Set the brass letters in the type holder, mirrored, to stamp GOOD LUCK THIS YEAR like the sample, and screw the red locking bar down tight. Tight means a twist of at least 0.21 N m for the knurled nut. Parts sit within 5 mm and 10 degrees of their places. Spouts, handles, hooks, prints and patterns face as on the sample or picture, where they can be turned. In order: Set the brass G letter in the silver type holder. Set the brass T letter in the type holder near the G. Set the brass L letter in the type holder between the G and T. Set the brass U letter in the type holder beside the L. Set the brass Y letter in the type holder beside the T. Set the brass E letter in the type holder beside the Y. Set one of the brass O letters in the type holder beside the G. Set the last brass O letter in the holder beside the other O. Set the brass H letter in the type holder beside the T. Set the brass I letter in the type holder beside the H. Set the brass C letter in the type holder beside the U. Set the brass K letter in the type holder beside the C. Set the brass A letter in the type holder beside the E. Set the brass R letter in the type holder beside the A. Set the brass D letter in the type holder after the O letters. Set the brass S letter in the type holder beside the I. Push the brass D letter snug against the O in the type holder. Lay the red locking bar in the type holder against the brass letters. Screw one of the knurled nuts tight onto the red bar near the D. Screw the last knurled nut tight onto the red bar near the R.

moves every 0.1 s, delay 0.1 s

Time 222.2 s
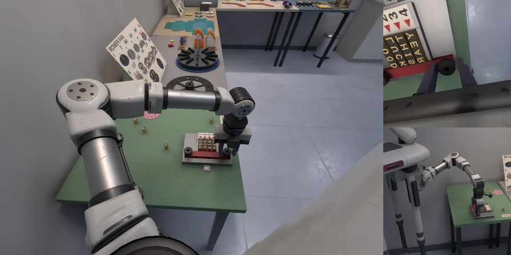C546 R533636345500600500599500515038e448561320

R500500500500446501500e501493499
R500499500500446500500
R500500500500447500500
R500500500500454501500
R500500500500465501485
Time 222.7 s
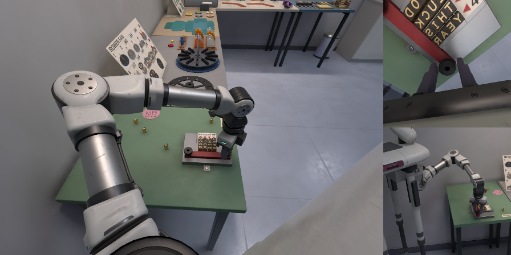C546 R533636345500600500541500591038e450556319

R500500500500480500500
R500500500500492500500
hold
hold
R500500500500500500500
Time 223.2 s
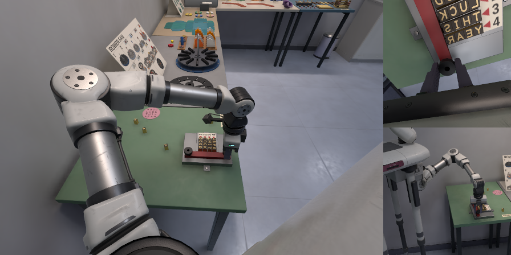C546 R533636345500600500516500599029e450554319

hold
R500500500500500500494
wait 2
R500500500500511500500
R500500500500525500500
R500500500500538499500
R500500500500548499500
R500500499500553499500
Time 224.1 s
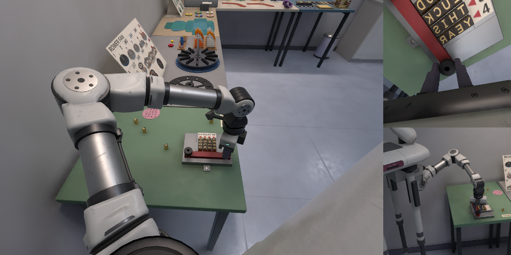C546 R533636345500600500556500583029e449557320

R500500499500554499500
R500500499499555499500
R500500499499555499500
R500500499499554499500
R500500499499554499500
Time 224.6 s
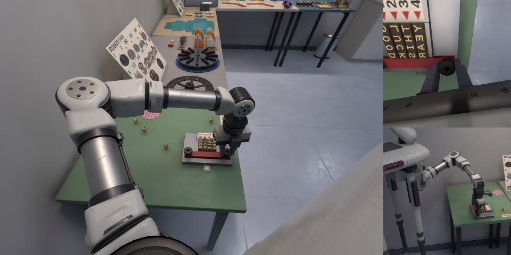C546 R533636345499600500600501496029e448562321

R500500499499554499500
R500500499499554499500
R500500499499555499500
R500500499499555499500
R500499499498554499500
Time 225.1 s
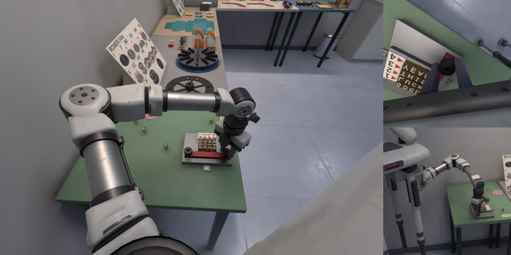C546 R533636345499600501549502413029e447567321

R500499499498554499500
R500499499498554499500
R500499500499554499500
R500499500499555500500
R500499500499555500500
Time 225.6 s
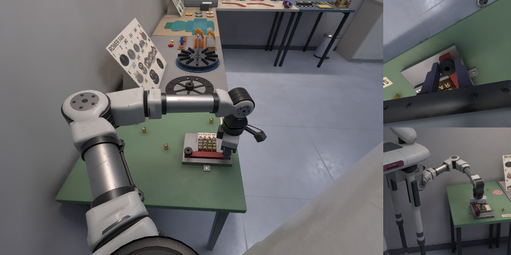C546 R533636345500600501452501412029e446570321

R500499500499554500500
R500499500499554500500
R500499500499555500500
R500499500499555500500e499510501
R500499500500554500500
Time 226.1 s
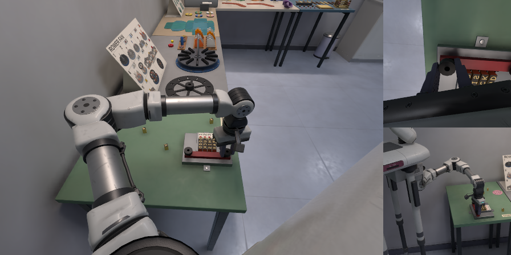C546 R533636345500600500400500496029e446574322

R500499500500554499500
R501499500499554499500
R501499500499553500500
R501499500500546499500
R501499500500535499510
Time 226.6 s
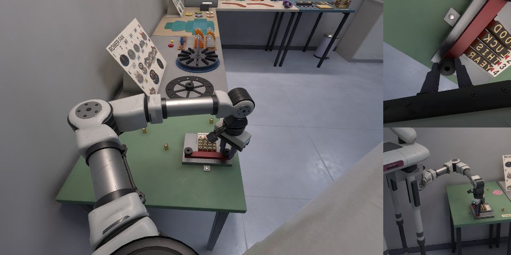C546 R533637345499600500441499581029e446576322

R501499500499521499509
R501499500499509499500
hold
hold
hold
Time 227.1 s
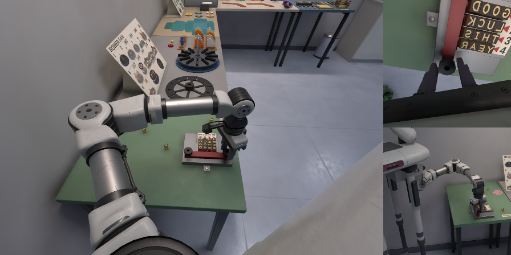C546 R533636345500600500465500594038e446577322

hold
hold
hold
R500500500500489500500
R500500500500475500500
R500500500500461501500
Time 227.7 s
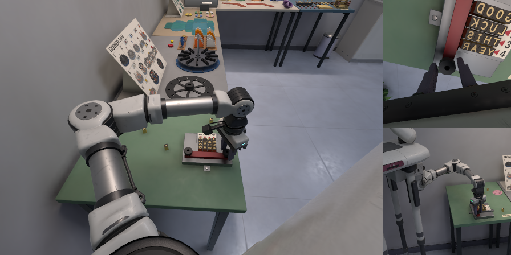C546 R533636345500600500449500586038e446576322

R500500499500452501500
R500500500500447501500
R499500500500446501500
R500500500500446500500e499497499
R500500500500446500500
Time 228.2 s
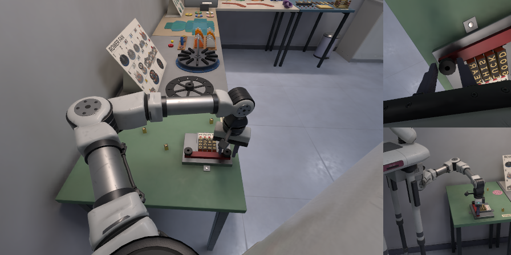C546 R533636345500600500400500507038e446574322

R500500500500445501500
R500500500500445501500e500497500
R500500500500446500500
R500500500500446500500
R500500500500446501500
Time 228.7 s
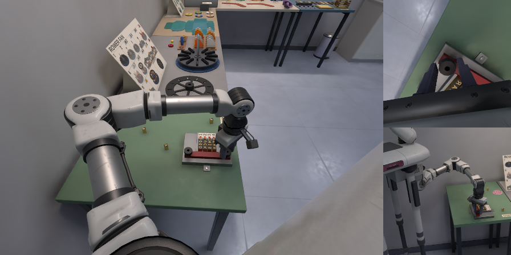C546 R533636345500600500442500419038e446571321

R500500500500446501500
R500500500500446501500
R499499500500446500500
R500500500501445500500e500496499
R500500500500445501500
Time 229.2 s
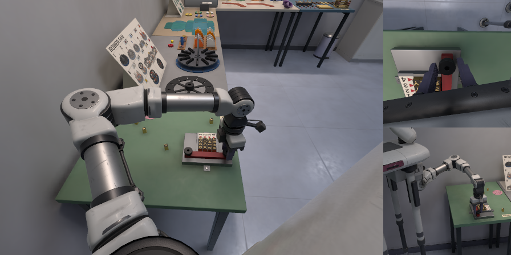C546 R533636345500600500539500408038e447568321

R500500500500446501500
R500500500500446501500
R500500499500446500500
R500500500500446500500
R499500500500446501500
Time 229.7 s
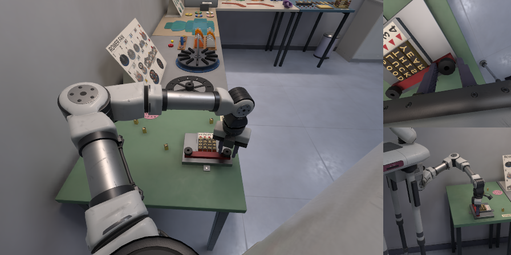C546 R533636345500600500599500484038e447563320

R500500500500445501500e501493499
R500500500500445501500
R500500500500446501500
R500500500501446501500
R500500500501447500500
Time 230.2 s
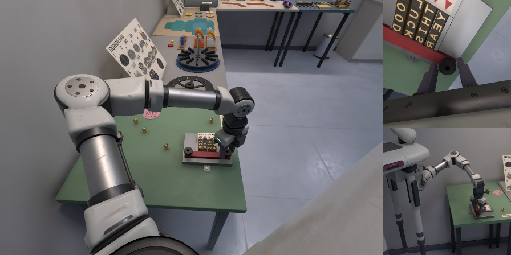C546 R533636345500600500565500576038e449558320

R500500500500455500500
R500499501500465500485
R500500500500479500500
R500500499500492500500
R500500500
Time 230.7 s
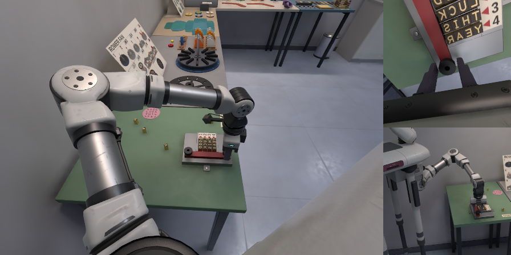C546 R533636345500600500516500599038e450554319

hold
hold
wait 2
R500500500499511500500
R500500500499524500500
R500500500500538500500
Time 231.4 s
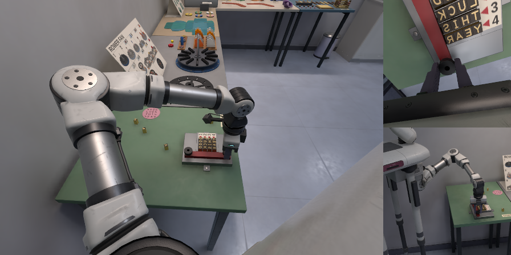C546 R533636345500600500528500596029e449555319

R500500500499548500500
R500500500499553500500
R500500500500555500500
R500500500500555499500e497514502
R500500500499554499500
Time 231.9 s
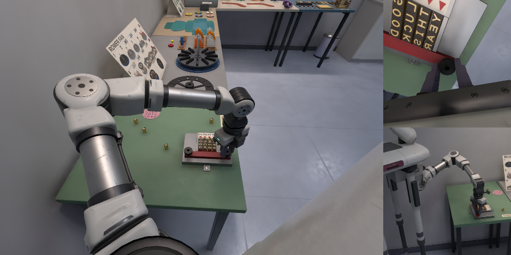C546 R533636345500600501593500536029e448561320

R500500500499554499500
R500500500500554499500
R500500500500554499500
R500500500499554499500
R500500500499555499500
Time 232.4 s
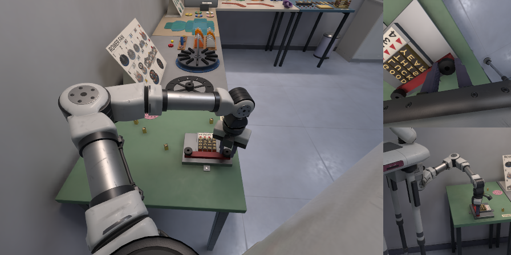C546 R533636345499600501580501440029e447566321

R500500499499555499500
R500499499499554499500
R500499500499554499500
R500499500499554499500
R500499500499554499500
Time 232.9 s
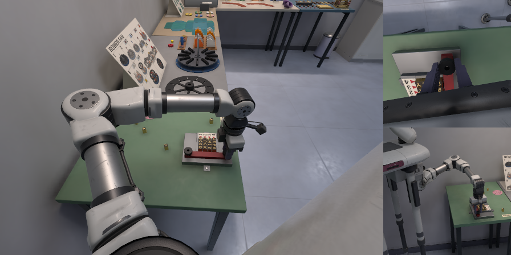C546 R533636345500600501490501400029e446569321

R500499500499555499500
R500499500499555500500
R500499500499554500500
R500499500499554500500
R500499500499555500500
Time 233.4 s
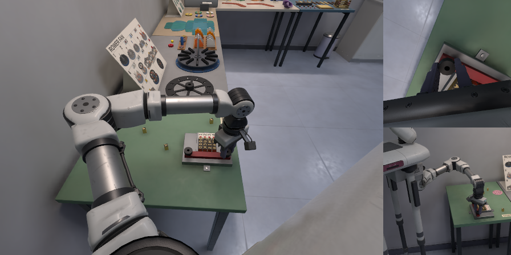C546 R533636345500600501410500456029e446573321

R500499500499555500500
R500499500499554500500
R500499500499554500500
R500499500500554499500
R500499500500553499500e499509500
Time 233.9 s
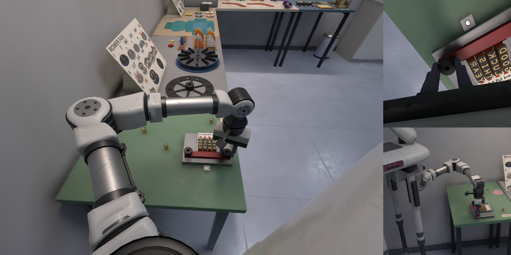C546 R533637345500600500415499553029e446575322

R501499500499546499500
R501499500499535499510
R501499500499521499509
hold
R500499500499502499500
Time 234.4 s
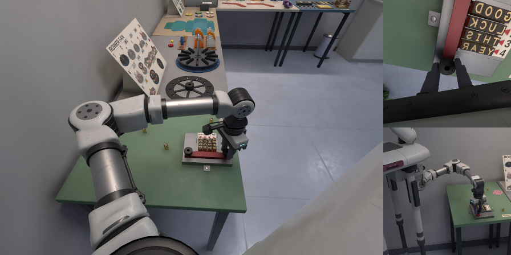C546 R533637345499600501464499593029e446577322

R500499499
hold
hold
hold
hold
R500500500500489500500
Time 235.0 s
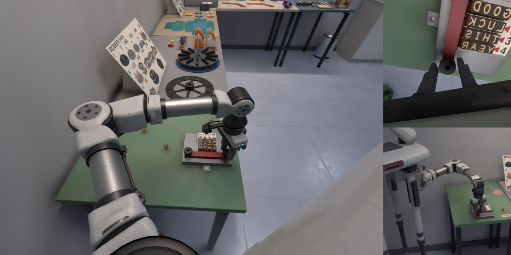C546 R533636345500600500465500594038e446577322

R500500500500475501500
R500500500500462501500
R500500500500452500500
R500500500500447500500
R500500500500446501500
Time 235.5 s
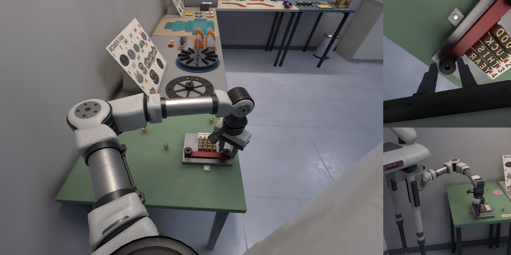C546 R533636345500600500411500546038e446575322

R500500500500445501500
R500500500500445501500
R500500500500446500500e501499500
R500500500500446500500
R499500500500446501500
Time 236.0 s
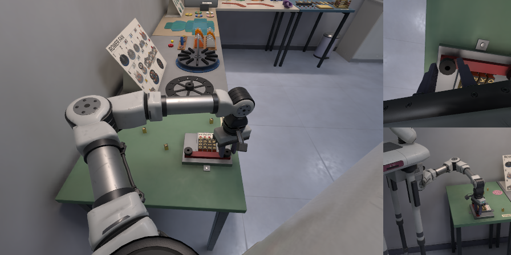C546 R533636345500600500414500448038e446573321

R500500500500446501500
R500500500500446500500
R500500500500445500500
R500500500500445501500
R500500500500446501500e501496500
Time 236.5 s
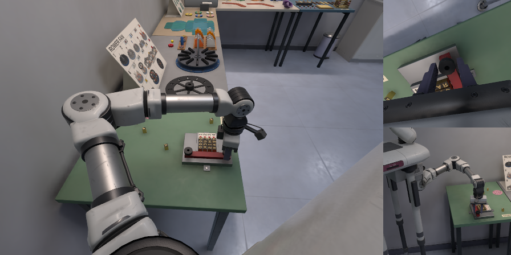C546 R533636345500600500499500400038e447569321

R500500500500446500500
R500500500500446500500
R500500500500446501500
R500500500500446501500
R500500500500445501500
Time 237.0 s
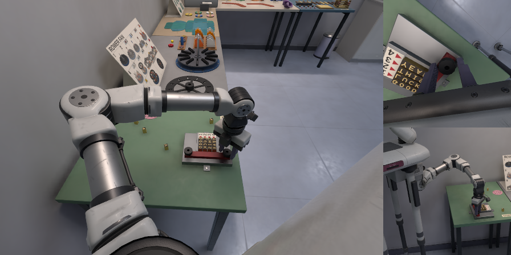C546 R533636345500600500584500446038e447565321

R500500500500445501500
R500499500501446501500e501494499
R500500500501446500500
R499500500500446500500
R499500500500446501500
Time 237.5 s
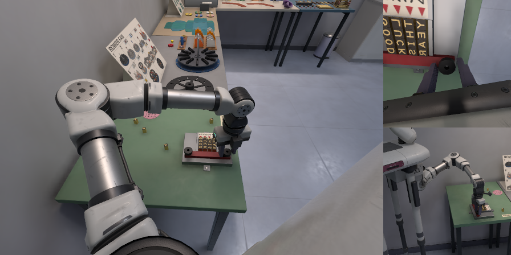C546 R533636345500600500590500544038e448561320

R500500500500446501500
R501500500500447500500
R500500500500454500500
R500500500500465500485
R500500500500480500500
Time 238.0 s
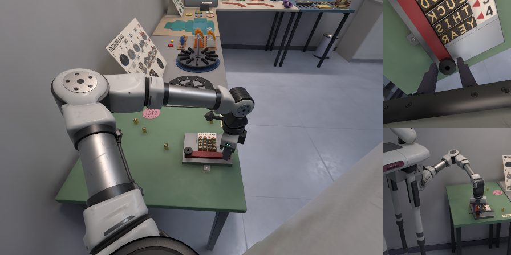C546 R533636345500600500524500597038e449555319

R500500500500492500500
hold
hold
hold
hold
hold
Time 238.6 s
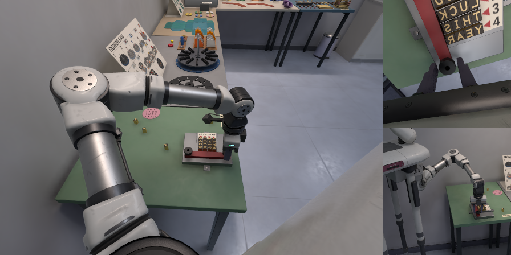C546 R533636345500600500517500599034e449555319

hold
hold
hold
R500500500500511500500
R500500500500524500500
R500500500500538500500
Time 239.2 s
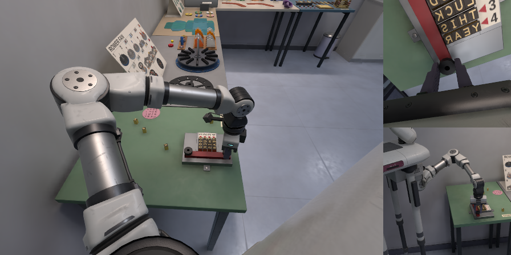C546 R533636345500600500533500594029e449556319

R500500500500548500500
R500500500500553500500
R500500499500554499500
R500500499499554499500e496514502
R500500499499555499500
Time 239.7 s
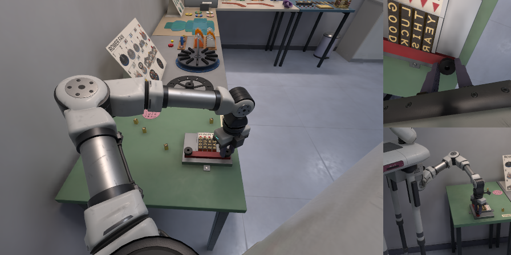C546 R533636345500600500596500527029e448562320

R500500499499555499500
R500499499499554499500
R500499499499554499500
R500499499499555499500
R500499499499555499500
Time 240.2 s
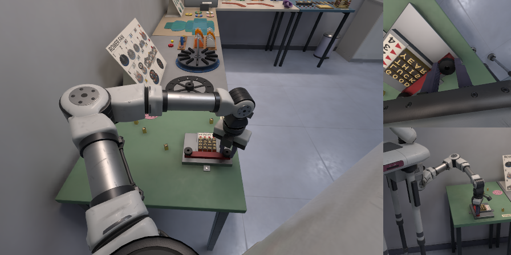C546 R533636345499600501573501432029e447566321

R500499499499554499500
R500499499499554499500
R500499499498554499500
R500499499498554499500
R500499500499554499500
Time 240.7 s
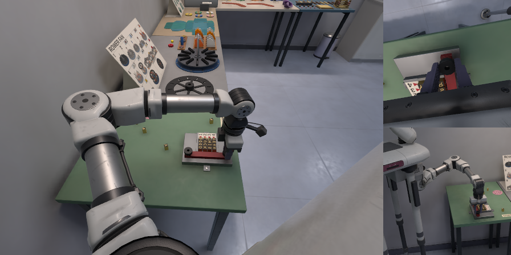C546 R533637345500600501480501402029e446570321

R500499500499555500500
R500499500499555500500
R500499500499554500500
R500499500499554500500
R500499500499554500500
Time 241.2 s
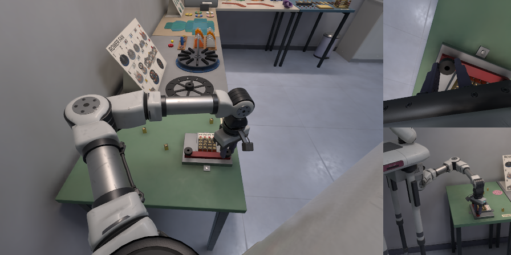C546 R533637345500600501406500465029e446573321

R500499500499554500500
R500499500499555500500
R500499500499555500500e500509501
R501499500499554499500
R501499500499553499500
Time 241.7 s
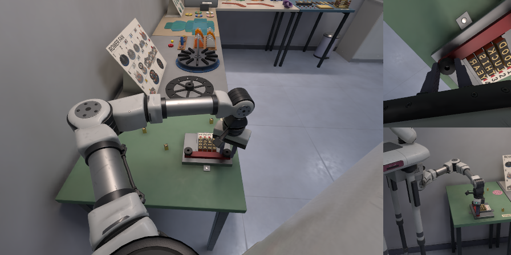C546 R533637345500600500421499561029e446576322

R501499500499546499500
R501499500499535499510
R501499500499520499509
R501499500499509499500
hold
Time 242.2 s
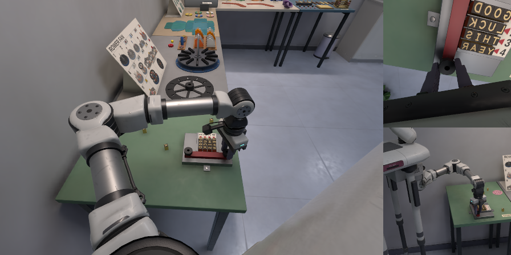C546 R533637345500600501465499594033e446577322

hold
R500500499
hold
hold
hold
R500500500500489500500
